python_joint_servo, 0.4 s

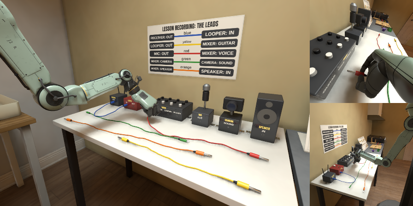R joints 24 16 86 -30 -80 90, 589 -331 37, 37 -3 -93, -30 -95 -9, 1, tips 22 39 129, 25 66 130, 8 54 76, -13 52 68. Torso joints 667. Base. Camera -220 -632 375, 90 32 -30, 33 -94 -1
arm.servo_j([0.425, 0.274, 1.506, -0.528, -1.394, 1.576])
arm.gripper.move(0.001)
arm.move_thumb(0.022, 0.039, 0.129)
arm.move_index(0.025, 0.066, 0.130)
arm.move_middle(0.008, 0.054, 0.076)
arm.move_ring(-0.013, 0.052, 0.068)
torso.move(0.667)
base.move(0.000, 0.000, 0.000)

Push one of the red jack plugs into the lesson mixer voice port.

arm.servo_j([0.419, 0.312, 1.404, -0.544, -1.365, 1.647])
arm.gripper.move(0.000)
arm.move_thumb(0.023, 0.054, 0.122)
arm.move_index(0.028, 0.053, 0.122)
arm.move_middle(0.008, 0.053, 0.076)
arm.move_ring(-0.013, 0.052, 0.067)
